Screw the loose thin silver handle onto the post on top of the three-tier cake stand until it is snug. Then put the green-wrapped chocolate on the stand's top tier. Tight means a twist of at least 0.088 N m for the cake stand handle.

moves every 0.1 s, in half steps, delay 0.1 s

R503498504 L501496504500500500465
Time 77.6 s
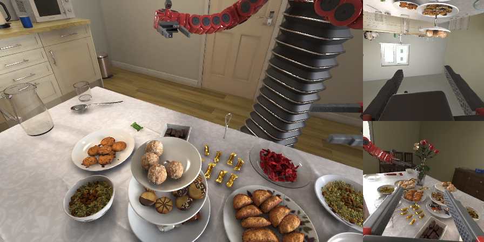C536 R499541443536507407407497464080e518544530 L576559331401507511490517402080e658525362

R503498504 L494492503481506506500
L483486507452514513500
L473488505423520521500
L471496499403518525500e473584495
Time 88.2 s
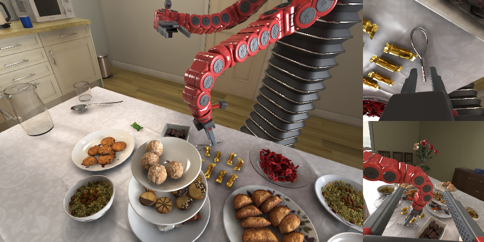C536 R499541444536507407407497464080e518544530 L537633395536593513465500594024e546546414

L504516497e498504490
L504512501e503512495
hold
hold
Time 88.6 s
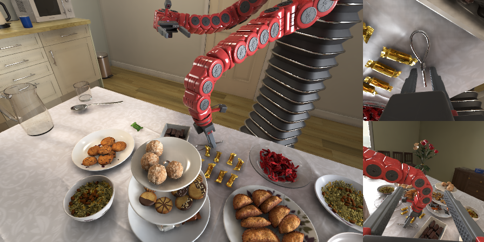C536 R499541444536507407407497464080e518544530 L537636394535593513465500594024e545545413

hold
hold
hold
L504498499
L506498499
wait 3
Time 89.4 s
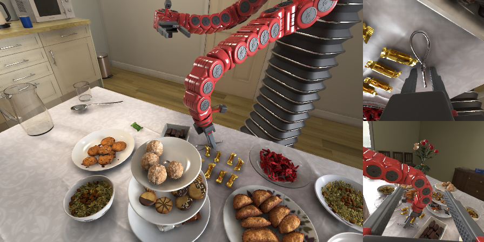C536 R499541444536507407407497464080e518544530 L537637394535593513465500594024e545546413

L504500501
hold
hold
L504500501500500500476
L504498501
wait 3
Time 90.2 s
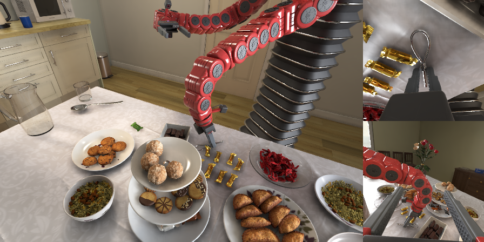C536 R499541444536507407407497464080e518544530 L537637394535593513465500594008e545546413

hold
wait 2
L499494506
L498488511
L496464509498502502500
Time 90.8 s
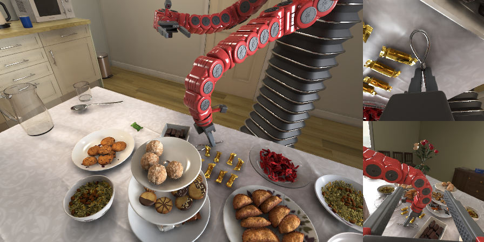C536 R499541444536507407407497464080e518544530 L537636395535593513465500594007e545545413

L490436502494504503500
L481400485487504505500
L475376466474504505500
L458364441461498510500e499432557
